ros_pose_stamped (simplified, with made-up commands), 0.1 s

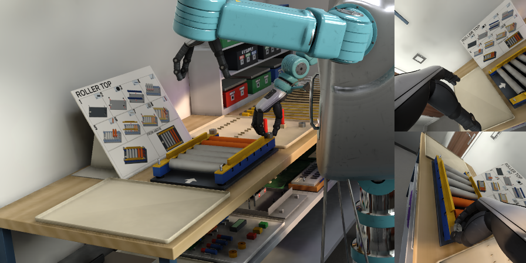R 360 -335 67, 0 0 -100, 81 59 -1, 17, tips 15 31 124, 21 63 125, 4 62 124. L 412 89 336, 0 0 -100, -100 0 0, 96, tips 15 12 123, 21 -106 124, 4 -106 125. Base. Camera -121 1599 623, 34 -90 -26, -94 -33 -8
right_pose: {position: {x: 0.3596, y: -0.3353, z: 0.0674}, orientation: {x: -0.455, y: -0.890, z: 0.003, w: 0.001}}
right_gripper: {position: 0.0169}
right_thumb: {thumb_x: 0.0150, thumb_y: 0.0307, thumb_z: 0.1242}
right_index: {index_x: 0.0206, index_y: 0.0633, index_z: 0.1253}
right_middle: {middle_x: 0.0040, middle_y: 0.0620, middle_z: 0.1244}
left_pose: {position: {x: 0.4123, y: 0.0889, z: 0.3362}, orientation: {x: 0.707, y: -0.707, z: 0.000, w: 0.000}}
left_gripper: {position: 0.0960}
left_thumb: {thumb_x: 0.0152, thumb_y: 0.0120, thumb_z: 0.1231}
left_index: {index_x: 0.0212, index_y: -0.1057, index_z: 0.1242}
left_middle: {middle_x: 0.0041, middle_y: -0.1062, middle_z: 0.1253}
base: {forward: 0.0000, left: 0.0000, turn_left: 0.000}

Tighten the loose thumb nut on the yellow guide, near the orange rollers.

right_pose: {position: {x: 0.3597, y: -0.3352, z: 0.0674}, orientation: {x: -0.562, y: -0.827, z: 0.003, w: 0.002}}
right_gripper: {position: 0.0018}
right_thumb: {thumb_x: 0.0179, thumb_y: 0.0467, thumb_z: 0.1192}
right_index: {index_x: 0.0200, index_y: 0.0512, index_z: 0.1213}
right_middle: {middle_x: 0.0042, middle_y: 0.0590, middle_z: 0.1234}
left_pose: {position: {x: 0.4122, y: 0.0887, z: 0.3363}, orientation: {x: 0.707, y: -0.707, z: 0.000, w: 0.000}}
